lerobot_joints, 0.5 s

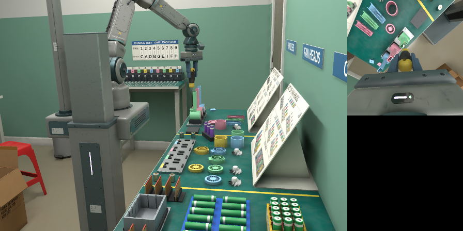R joints 5 26 -43 108 21 54 74, 418 -296 1063, -1 -1 -100, -74 67 0, 31. Torso joints 584. Base. Camera -1285 -549 1285, 95 20 -24, 20 -98 -4
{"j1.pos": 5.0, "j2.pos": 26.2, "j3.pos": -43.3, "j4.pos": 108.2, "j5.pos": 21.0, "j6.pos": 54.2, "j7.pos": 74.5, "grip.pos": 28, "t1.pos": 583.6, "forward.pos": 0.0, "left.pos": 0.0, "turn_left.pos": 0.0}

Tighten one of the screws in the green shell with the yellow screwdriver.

{"j1.pos": 16.4, "j2.pos": 23.1, "j3.pos": -28.0, "j4.pos": 107.8, "j5.pos": 12.8, "j6.pos": 51.9, "j7.pos": 18.1, "grip.pos": 0, "t1.pos": 583.6, "forward.pos": 0.0, "left.pos": -0.1, "turn_left.pos": 0.0}
